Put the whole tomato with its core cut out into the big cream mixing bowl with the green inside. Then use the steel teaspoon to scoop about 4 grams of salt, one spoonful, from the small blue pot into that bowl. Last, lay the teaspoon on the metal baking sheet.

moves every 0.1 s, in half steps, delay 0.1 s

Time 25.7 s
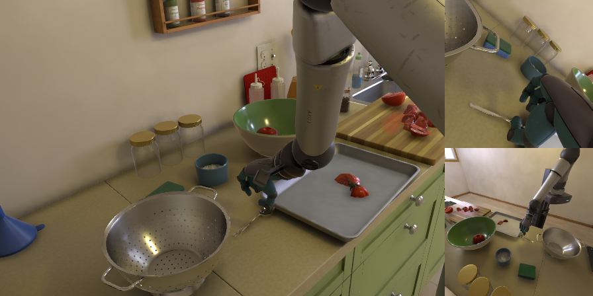C528 R511629423489599513438483576015t517526607i517568607m506544575r490541566l478539559e532505357

R472558475500494500500e462548505
R479552480e470544507
R488540486502496500500e480536509
R494528491
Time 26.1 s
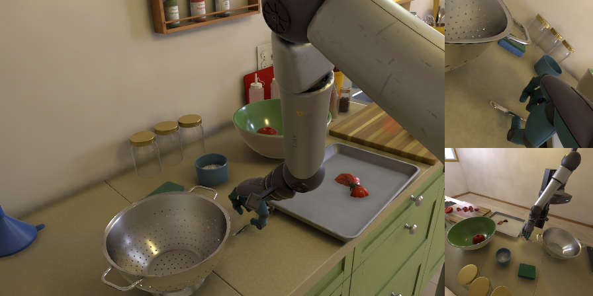C528 R506639420489599513435483574015t517526607i517568607m506544575r490541566l478539559e525513358

R497522495
R499518496500498500500
R500514498
R502508498
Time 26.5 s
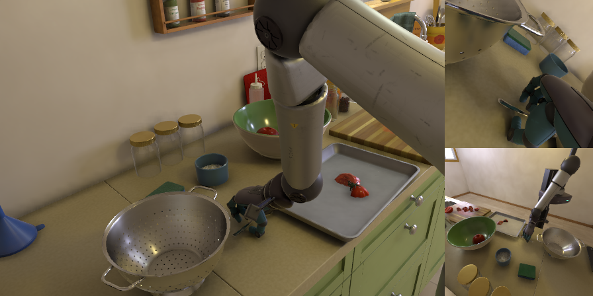C528 R505643419489599513434483573015t517526607i517568607m506544575r490541566l478539559e523517359

hold
hold
R502498498
R504494499
R506492501500498500500
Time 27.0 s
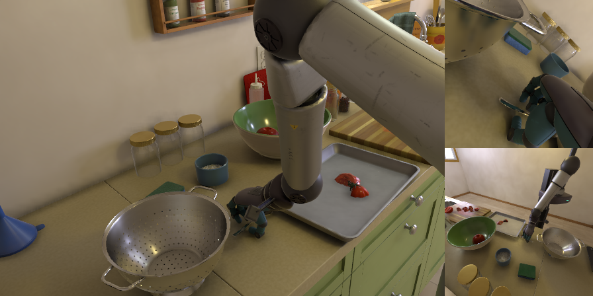C528 R505644419489599513434483573015t517526606i517568607m506544575r490541566l478539559e523518359

R509494504
R509500504
R506506501
R502506498
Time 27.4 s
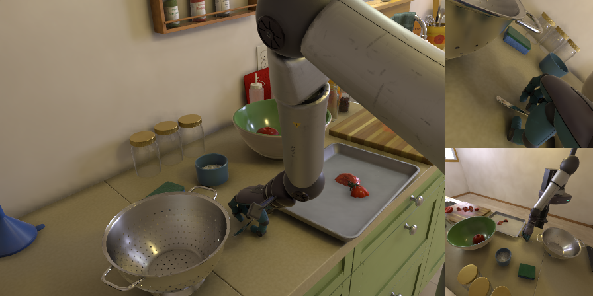C528 R506643420489599513433483573015t517526607i517568607m506544575r490541566l478539559e524517360

hold
hold
Rt501505500i500495500
hold
hold
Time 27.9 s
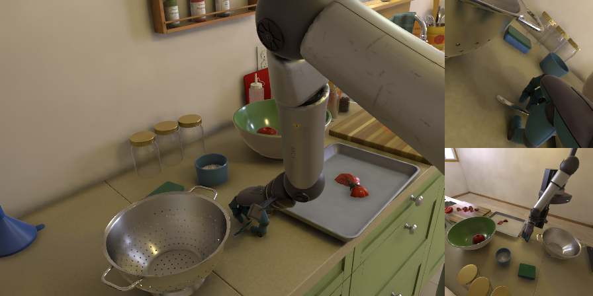C528 R507644419489599513433483573012t517528606i517566608m506543575r490541566l478539559e524518360

Ri500495500
Rt500502500
Rt500502500i501495500
Rt500503500i501495500
